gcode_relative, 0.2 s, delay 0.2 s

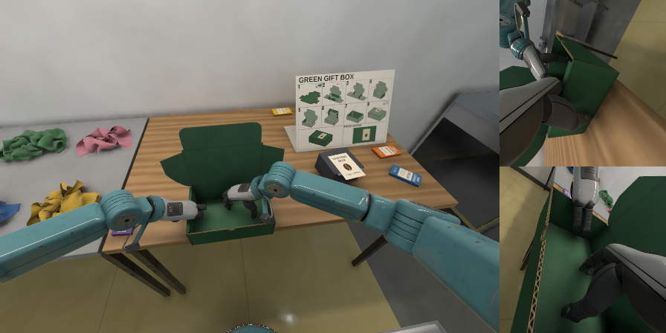R 479 -30 797, 0 2 -100, 55 84 2, 71, tips 15 1 124, 21 85 126, 4 88 125. L 487 128 804, 47 1 -88, -1 100 0, 5, tips 14 -48 123, 21 -67 124, 4 -67 123. Base. Head -8 47. Camera 145 -11 1360, 68 -10 -73, -15 -99 0

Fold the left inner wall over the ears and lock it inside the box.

T1 G91 G1 X0.0 Y0.0 Z0.0 A0.0 B0.0 C0.0 S68.0
T2 G91 G1 X0.0 Y0.0 Z0.0 A0.0 B0.0 C0.0 S0.0
